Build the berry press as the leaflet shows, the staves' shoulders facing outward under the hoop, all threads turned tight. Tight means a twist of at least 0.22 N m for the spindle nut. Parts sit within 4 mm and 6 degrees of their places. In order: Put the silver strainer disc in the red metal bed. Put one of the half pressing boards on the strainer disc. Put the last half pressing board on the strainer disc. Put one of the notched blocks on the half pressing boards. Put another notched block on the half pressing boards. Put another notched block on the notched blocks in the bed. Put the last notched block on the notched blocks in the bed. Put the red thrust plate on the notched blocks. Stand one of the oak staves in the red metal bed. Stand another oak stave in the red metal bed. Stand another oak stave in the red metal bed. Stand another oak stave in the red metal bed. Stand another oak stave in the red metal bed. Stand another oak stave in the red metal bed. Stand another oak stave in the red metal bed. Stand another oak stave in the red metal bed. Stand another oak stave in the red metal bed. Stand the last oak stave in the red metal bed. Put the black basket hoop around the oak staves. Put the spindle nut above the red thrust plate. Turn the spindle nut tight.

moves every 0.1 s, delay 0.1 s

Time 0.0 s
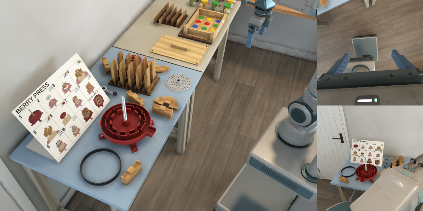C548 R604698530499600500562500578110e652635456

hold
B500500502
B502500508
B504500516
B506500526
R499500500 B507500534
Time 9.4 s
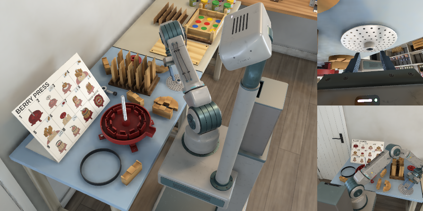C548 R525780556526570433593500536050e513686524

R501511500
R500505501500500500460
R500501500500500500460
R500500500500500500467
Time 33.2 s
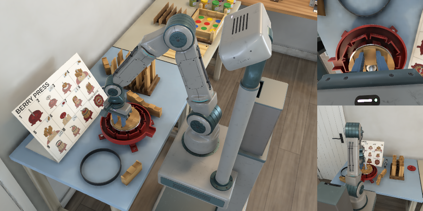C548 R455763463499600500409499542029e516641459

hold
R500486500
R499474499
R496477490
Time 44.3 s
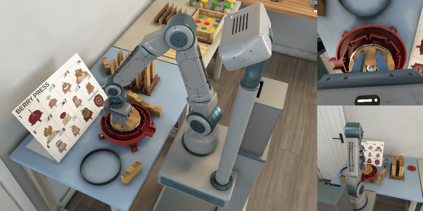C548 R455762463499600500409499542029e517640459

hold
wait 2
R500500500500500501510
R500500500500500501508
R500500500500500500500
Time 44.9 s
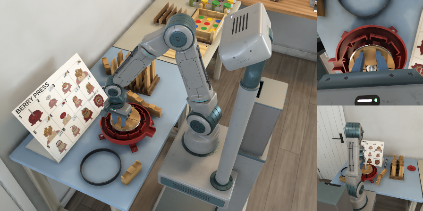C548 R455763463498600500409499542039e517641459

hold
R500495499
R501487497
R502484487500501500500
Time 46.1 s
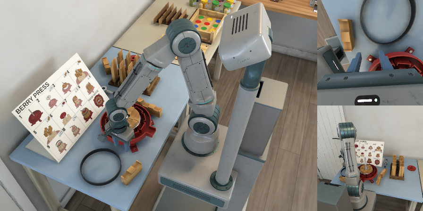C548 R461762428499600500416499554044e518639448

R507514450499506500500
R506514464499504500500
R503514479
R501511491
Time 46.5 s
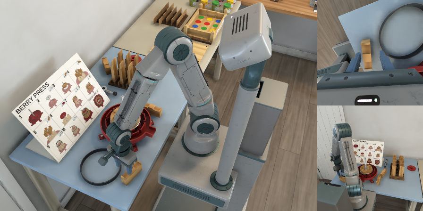C548 R465768407499600500420499561047e510642442

hold
R500501500
hold
R500500500
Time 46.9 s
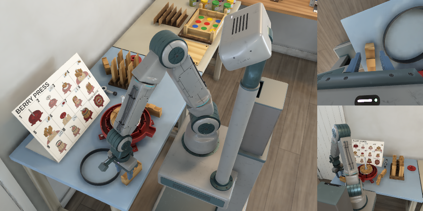C548 R465771405499600500421499561047e507643440

R500505500
R500514500500501500500
R500521500
R500522500
R501516500
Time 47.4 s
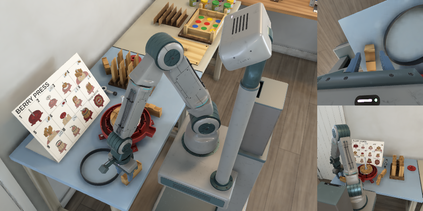C548 R465776405499600500421499562047e503645439

R500509500
R500503501500500500460
R500501501500500500460
R500500500500500500472
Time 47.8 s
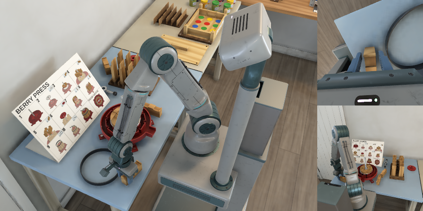C548 R465780405499600500421499562027e499647437

hold
R501494500
R501485501500499500500
R501472510500498500500
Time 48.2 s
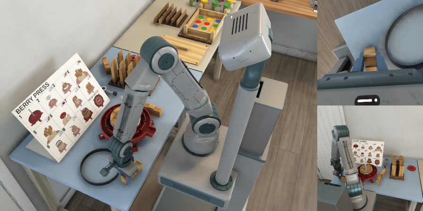C548 R465779405499600500421499561027e500647438

R502462523500497501500
R503459537501496501500
R504461547501495501500
R504465553502494501500
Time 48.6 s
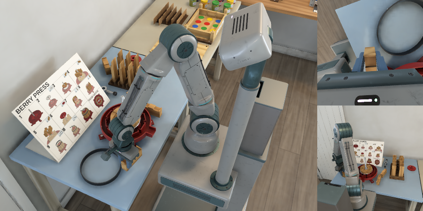C548 R466764416498600500418498558027e514640444

R505469557502493502500
R505471558502493502500
R505473559502493502500
R503475558502494501500
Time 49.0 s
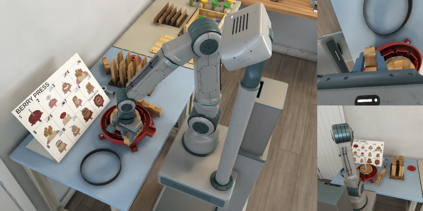C548 R468752439495600502414495550027e535636445

R501478554501494501500
R495487545501495501500
R489499533501496501500
R487509519
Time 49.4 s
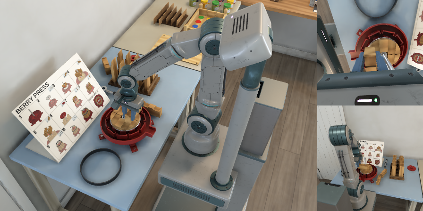C548 R467744459493600502410492543027e542635444

R491514509501499500500
R496512503501499501500
R499507501
hold
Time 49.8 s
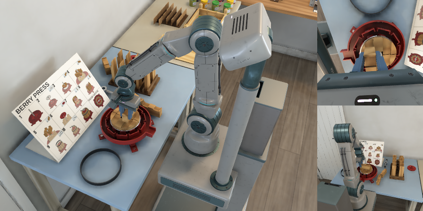C548 R464749462492600503409491541027e536636448

hold
hold
R499505499
R499511499501500499500
R500513500
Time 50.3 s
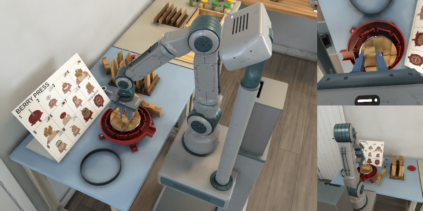C548 R463751462492600503409491541027e535636448

R500511500
R500507500
R500504500
R501502500
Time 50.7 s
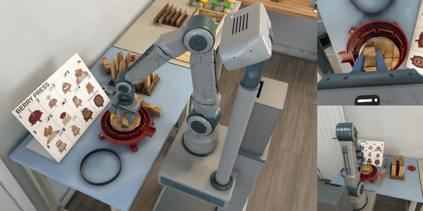C548 R463755462493600504409492541027e531636450

R501501500499500498500
R501502500498500495500
R498503501497500494500
R499502501498500496500
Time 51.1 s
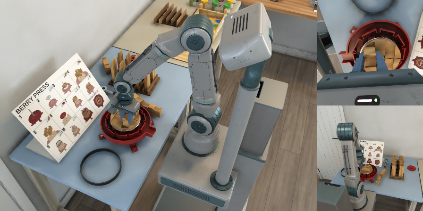C548 R463756462497600502409496541027e529637451

R500500500499500498500
R500500500
hold
R500500500500500500510
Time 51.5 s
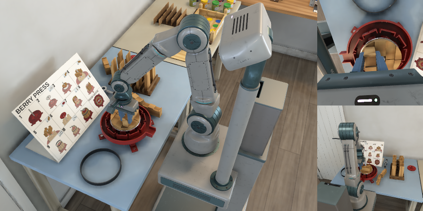C548 R463756462499600501409499541027e527637452

R500500500500500500507
hold
hold
R500498500
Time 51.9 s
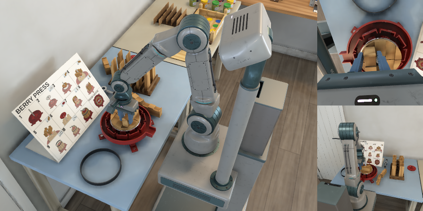C548 R463756462499600500409499541034e527637452

R500488500
R500475500500499500500
R501457501500492500500
R501444504500483500504
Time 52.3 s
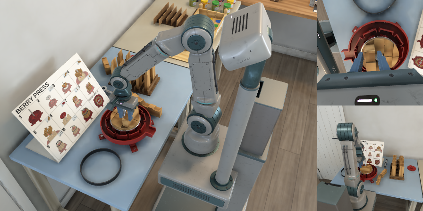C548 R463749462500600501408499540034e530637451

R503437510500475500500
R504439517500471500500
R507452530500470500500
R510469542500470499505
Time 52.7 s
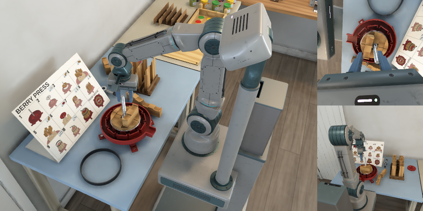C548 R464725467499600501400499506038e543635444

R513493553500468499500
R514513558500466500500
R514529557500466500500
R512535551500469500504
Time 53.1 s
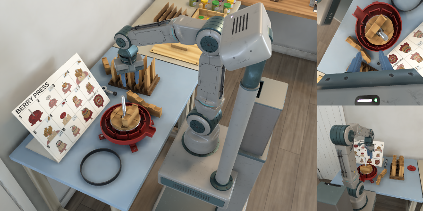C548 R469724488499600500408499462043e543635446

R508528534500479500500
R504516517501489500500
R502508506501495500500
R501507504501496500500
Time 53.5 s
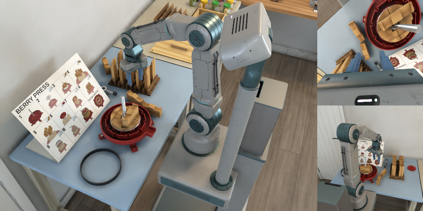C548 R472733501499600500421499439047e536636453

R501508505500497500500
R501507505500497500500
R501507505500497500500
R501507506500496500500
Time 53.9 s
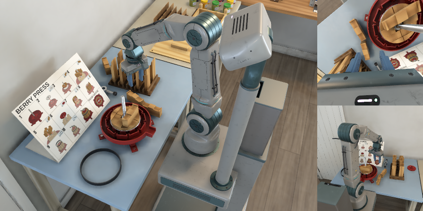C548 R473736503499600500424499435047e534636454

R502507505500496500500
R502508505500497500500
R501508505500497500500e500501510
R501507505500496500500e503501514
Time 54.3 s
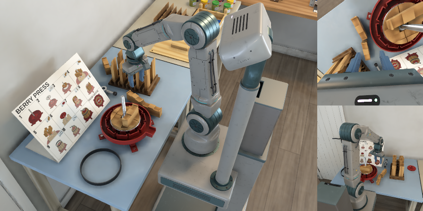C548 R473739505499600500427499432047e532637456

R502507506500496500500e505501516
R502508506500496500500e504502516
R501509506500497500500e504502515
R502525510500497500500e499506527
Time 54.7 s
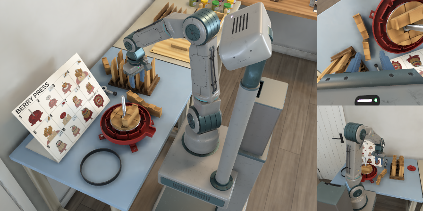C548 R474742507500600500431500428047e534637462

R504547517
R503558517500499500500
R502554511
R501541503
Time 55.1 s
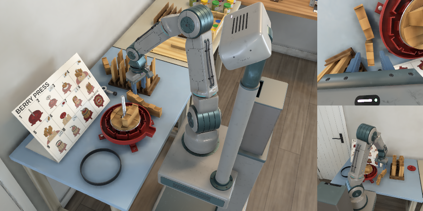C548 R475761513500600500432500426047e531642477

R501528501
R500515501
hold
hold
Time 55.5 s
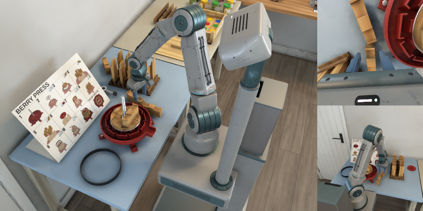C548 R475771514500600500432500426047e526646486

hold
R500510500
R500520500500499500500
R500523500
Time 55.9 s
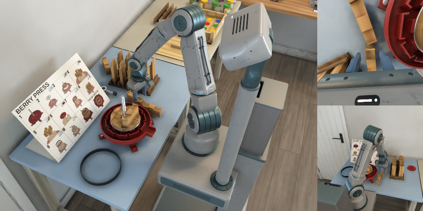C548 R475773514500600500432500426047e525647487

R500519500
R500512499
R500506500500500501460
R500501500500500501460
